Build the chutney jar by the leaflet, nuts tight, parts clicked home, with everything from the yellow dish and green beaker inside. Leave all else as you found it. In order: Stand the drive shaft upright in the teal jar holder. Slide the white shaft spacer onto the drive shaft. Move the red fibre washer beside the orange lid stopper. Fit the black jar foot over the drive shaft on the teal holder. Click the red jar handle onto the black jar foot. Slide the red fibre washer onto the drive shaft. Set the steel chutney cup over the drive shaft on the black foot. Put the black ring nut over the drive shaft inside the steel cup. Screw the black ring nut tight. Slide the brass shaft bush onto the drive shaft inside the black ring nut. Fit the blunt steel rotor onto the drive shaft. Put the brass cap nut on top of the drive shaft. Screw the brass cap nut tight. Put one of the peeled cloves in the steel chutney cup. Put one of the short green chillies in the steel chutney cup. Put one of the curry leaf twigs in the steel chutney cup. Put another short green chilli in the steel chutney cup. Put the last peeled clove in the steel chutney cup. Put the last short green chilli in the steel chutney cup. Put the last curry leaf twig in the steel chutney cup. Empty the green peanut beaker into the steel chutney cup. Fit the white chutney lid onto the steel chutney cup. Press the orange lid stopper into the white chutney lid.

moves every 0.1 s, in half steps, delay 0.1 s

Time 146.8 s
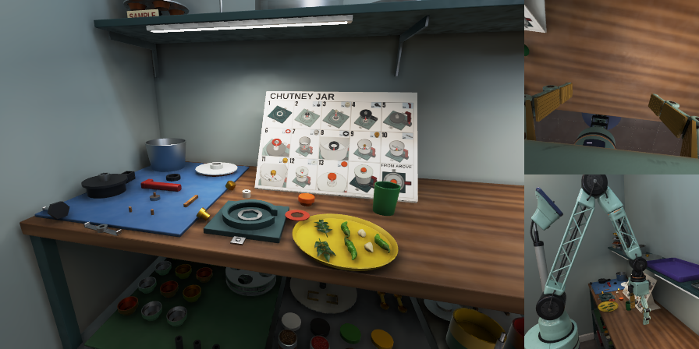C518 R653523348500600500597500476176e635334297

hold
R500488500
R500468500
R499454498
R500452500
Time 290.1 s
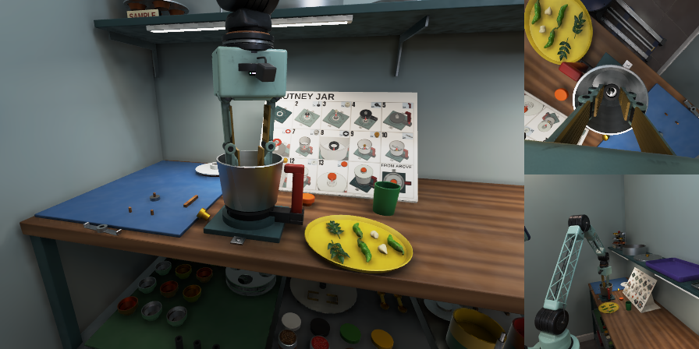C518 R494544374500600501404500471039e547379304

R502510499
R500510500
hold
hold
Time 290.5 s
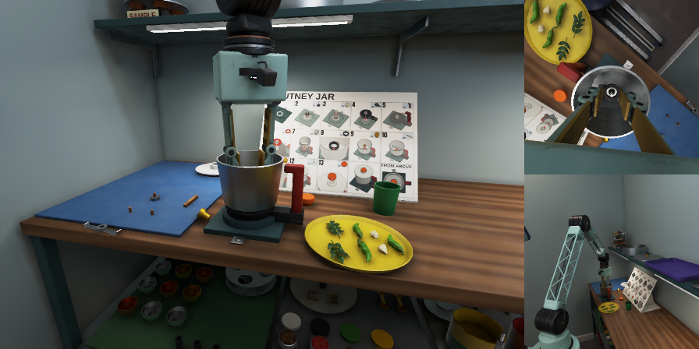C518 R494546374500600501404500471040e546380305

hold
R500502500
R500504500
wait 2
R500504500500534500500
R500504500500568500500
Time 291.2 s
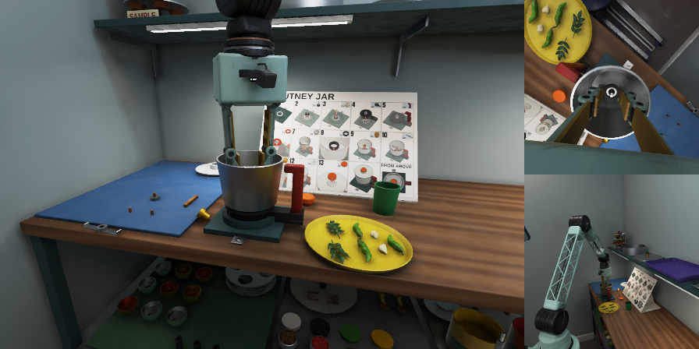C518 R494546374500600501403500474039e546380305

R500504500500580500500
R500504500500580500500
R500504500501580502500
R500504500501580502500
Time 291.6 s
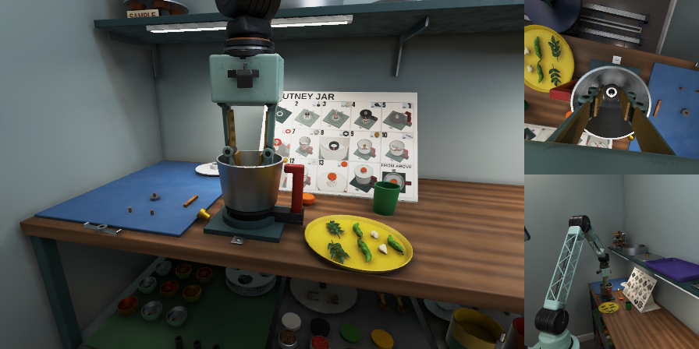C518 R494546374500600500403500526039e546380305

R500504500500580500500
R500504500501580502500
R500504500501582502500
R500504500501582502500
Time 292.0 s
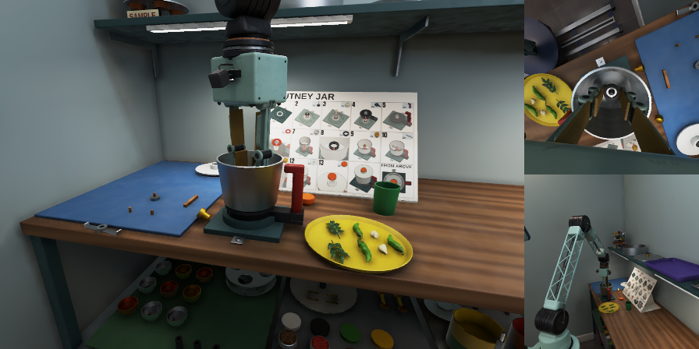C518 R494546374500600500435500576039e546380305

R500504500501580502500
R500504500501580502500
R500504500501580502500
R500504500501580502500
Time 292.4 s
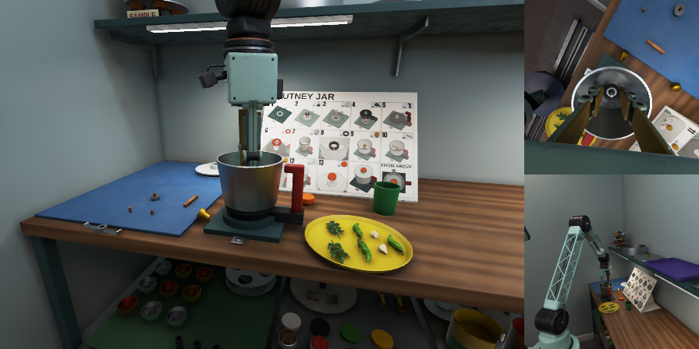C518 R494546374500600500490500599039e546381306

R500504500501580502500
R500504500501580502500
R500504500500580500500
R500504500500580500500
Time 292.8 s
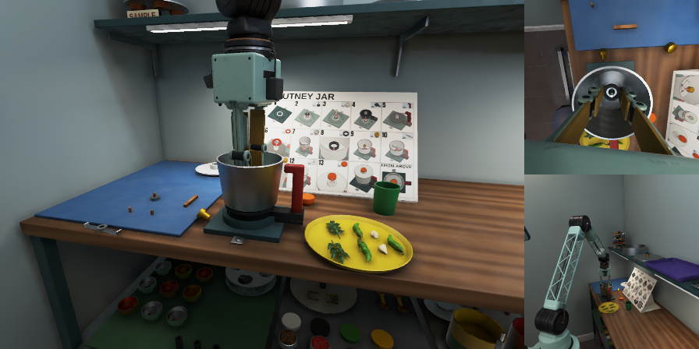C518 R494546374500600500554500584039e546381306

R500504500501580502500
R500504500501582502500
R500504500500582500500
R500504500500580500500
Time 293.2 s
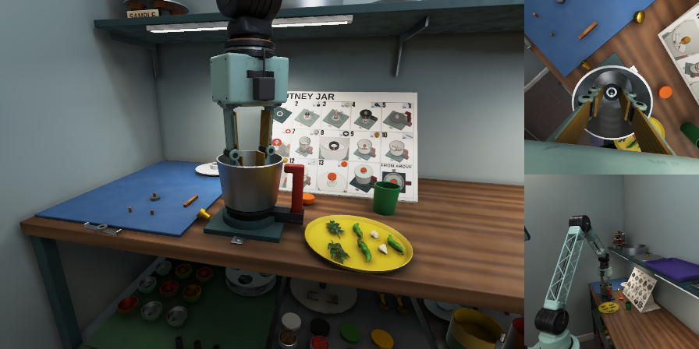C518 R494546374500600500589500545039e546380306

R500504500500580500500
R500504500500580500500
R500504500500580500500
R500504500501580502500
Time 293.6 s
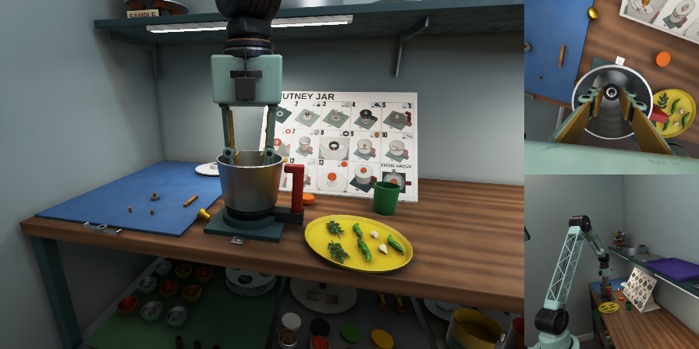C518 R494546374500600500599500486039e546381306

R500504500500582500500
R500504500500582500500
R500504500501580502500
R500504500501580502500
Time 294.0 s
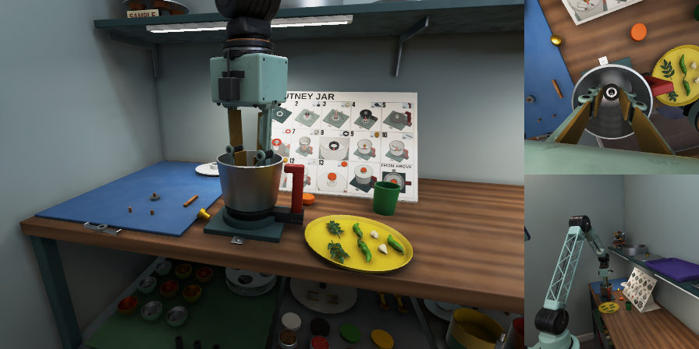C518 R494546374500600500573500432039e546381306

R500504500500580500500
R500504500500580500500
R500504500501580502500
R500504500501580502500
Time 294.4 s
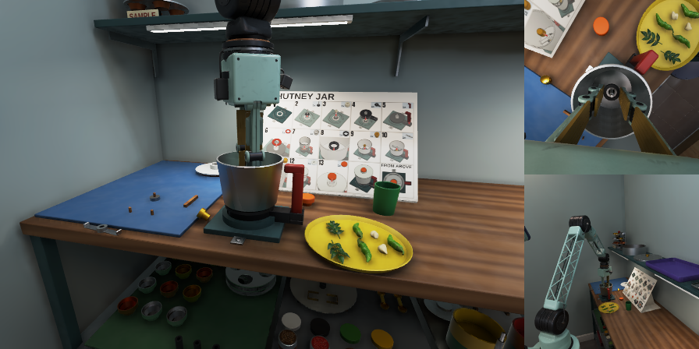C518 R494546374500600500522500402039e546381306

R500504500501580502500
R500504500501580502500
R500504500500580500500
R500504500500570500500
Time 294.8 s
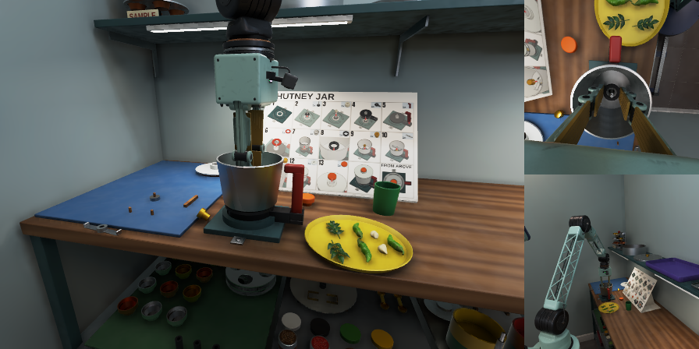C518 R494546374500600500456500410039e546381306

R500504500501540502500
hold
R500504500500502500500
hold
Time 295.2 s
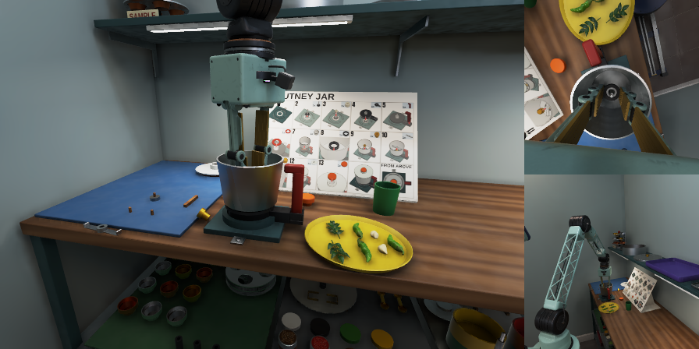C518 R494546374500600500435500424039e546381306

hold
R500504500500500500510
R500504500500500500507
hold
hold
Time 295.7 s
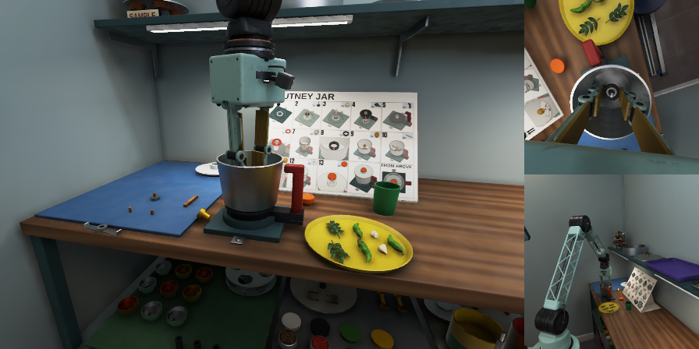C518 R494546374500600500434500425040e546381306

R500500500500490500500
R500498500500458500500
R500500500500430500500
R500500500500418500500
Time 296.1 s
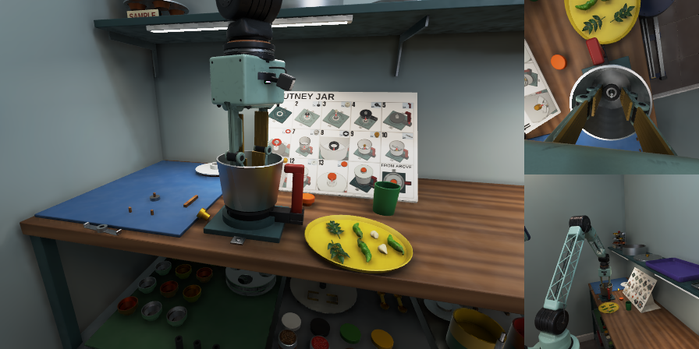C518 R494547374500600500445500416047e546381306

R500500500500416500500
R500500500500418500500
R500500500500418500500
R500500500500418500500
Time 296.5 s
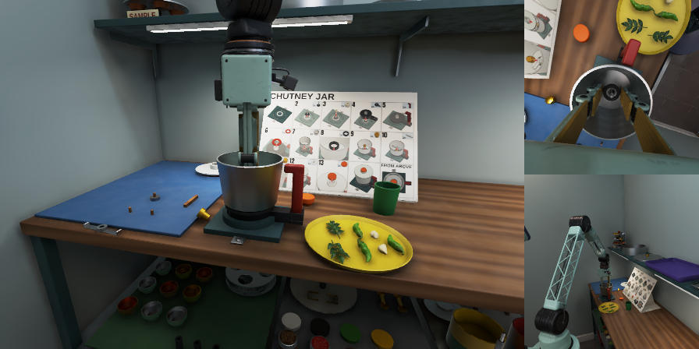C518 R494547374500600500512500401047e546381306

R500500500500418500500
R500500500502418499500
R500500500502418499500
R500500500500418500500
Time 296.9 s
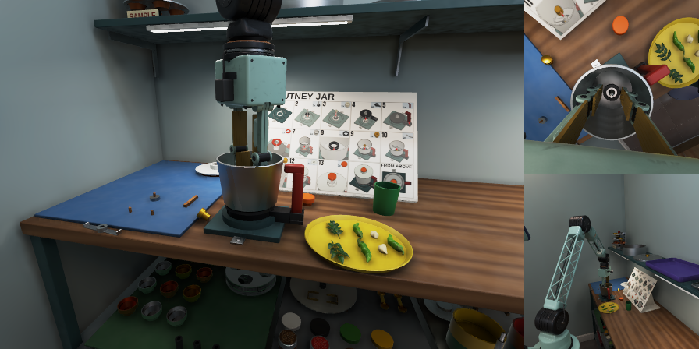C518 R494547374500600500562500422047e546381306

R500500500500418500500
R500500500500418500500
R500500500500418500500
R501500502500418500500
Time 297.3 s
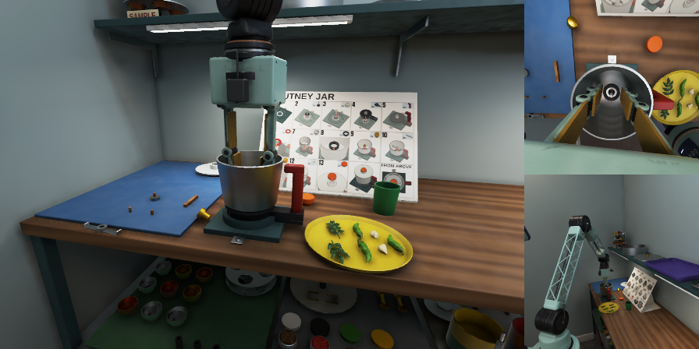C518 R494547374500600501596500473047e546381306

R500500500500418500500
R500500500500418500500
R500500500499418498500
R500500500501418497500
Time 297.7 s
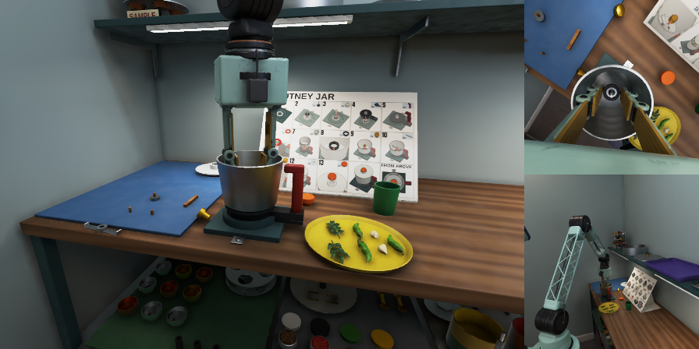C518 R494547374500600500591500542047e546381306

R500500500502418499500
R500500500500418500500
R500500500500418500500
R500502500500418500500
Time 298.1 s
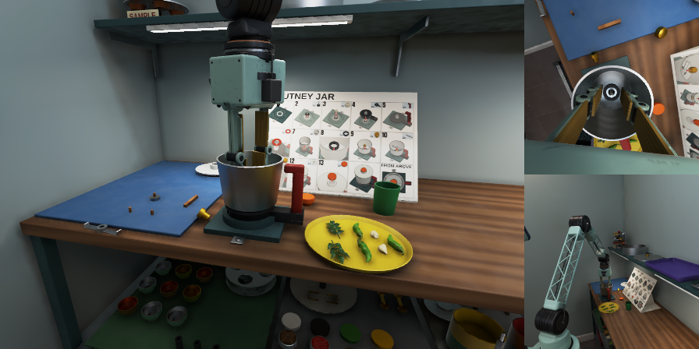C518 R494547374500600501556500583047e546381306

R502500499500418500500
R500500500500418500500
R500500500500418500500
R500500500500418500500
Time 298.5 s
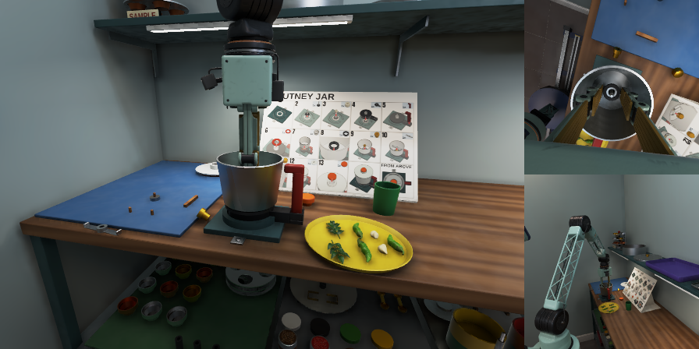C518 R494547374500600500489500599047e546381306

R500500500500418500500
R500500500502418499500
R500500500502418499500
R500500500500418500500
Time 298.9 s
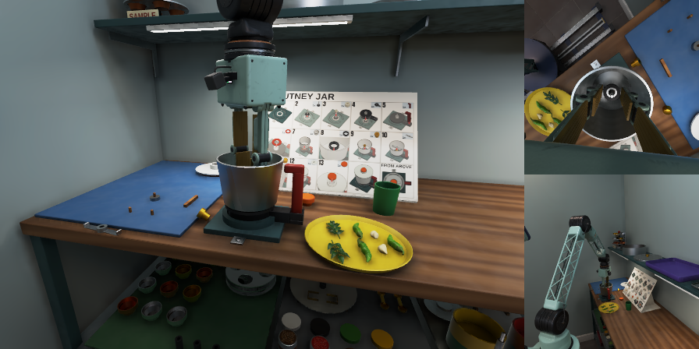C518 R495547374500600501433499574047e546381306

R500500500500418500500
R500500500500418500500
R500498500500418500500
R500500500500418500500
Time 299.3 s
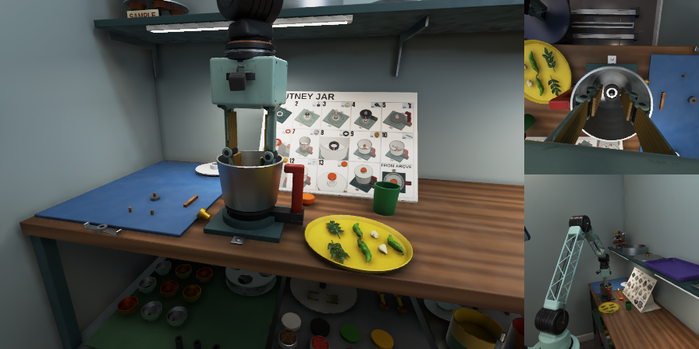C518 R494547374500600500404499528047e546381306

R500500500500418500500
R500500500502418499500
R500500500502442499500
R500500500500476500500
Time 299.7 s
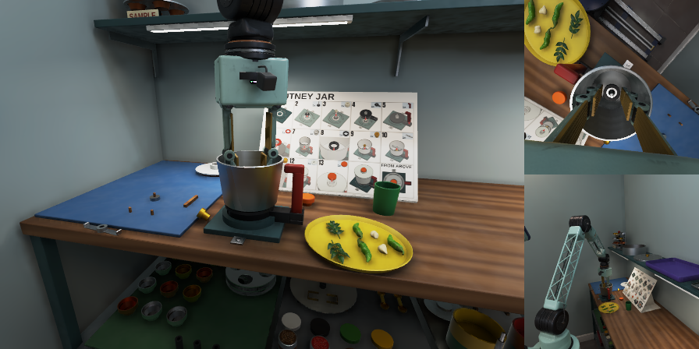C518 R495547374500600501406500466047e546381306

hold
R500500500500502500485
hold
hold
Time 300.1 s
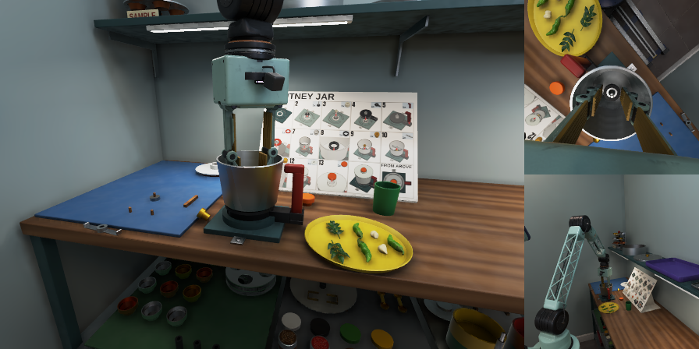C518 R495547374500600501410500456047e546381306

hold
hold
hold
hold
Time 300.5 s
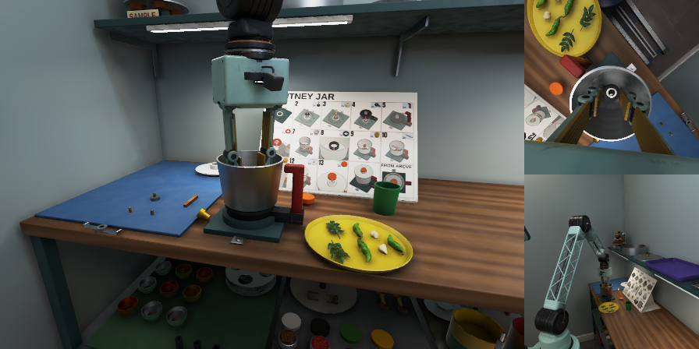C518 R494547374500600501410500457040e546380306

hold
R500500500500532500500
R500500500500566500500
R500500500500580500500
R501500502498580501500
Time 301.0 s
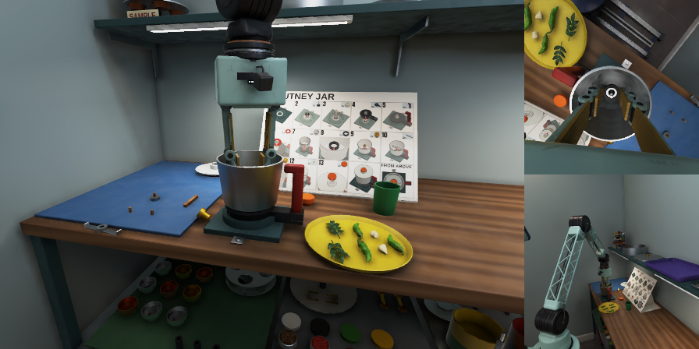C518 R494547374500600501400500495040e546381306

R501500502498578501500
R501500502500578500500
R500500500502580499500
R500500500500580500500
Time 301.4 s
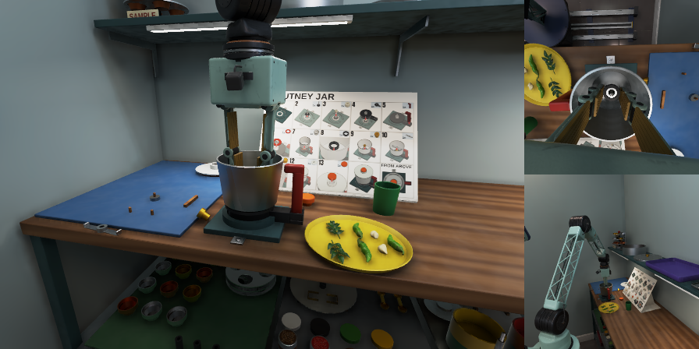C518 R494547374500600500411500546040e546381306

R500500500501580502500
R503500501501582502500
R503500501500582500500
R502500499500580500500
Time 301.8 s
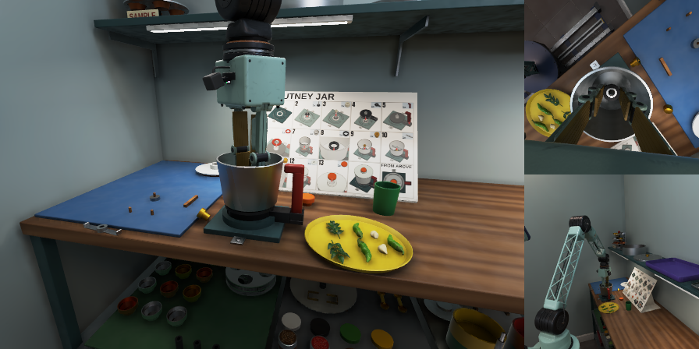C518 R494547374500600500454500589040e546381306

R502500499500580500500
R502500499500580500500
R502500499500578500500
R502500499500578500500
